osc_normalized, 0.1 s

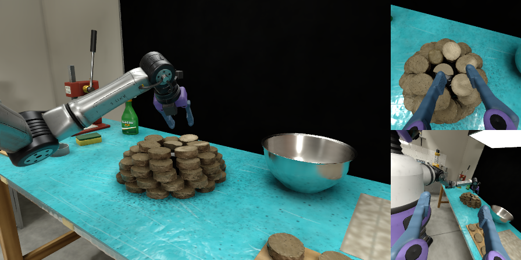R 357 -69 424, -39 92 -7, 92 39 1, 100. L 385 746 186, 32 56 -76, 94 -27 19, 43. Camera 311 -45 385, 14 95 -28, 99 -15 1

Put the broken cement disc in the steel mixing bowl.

[0.000, 0.000, 0.000, 0.000, 0.000, 0.000, -1.00, -0.005, 0.024, -0.028, -0.011, 0.014, 0.123, 0.14]
